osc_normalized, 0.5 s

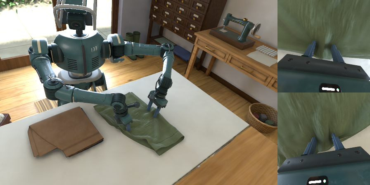R 486 146 818, -6 26 -96, 97 24 0, 51. L 434 327 818, 6 -25 -97, -97 -25 0, 51. Base. Camera 1127 -136 1639, -68 35 -64, 37 92 12

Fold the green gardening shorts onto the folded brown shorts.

[-0.001, 0.002, 0.000, -0.006, -0.005, 0.001, 0.19, 0.005, 0.001, -0.005, -0.006, 0.009, -0.001, 0.19, 0.000, 0.000, 0.000]
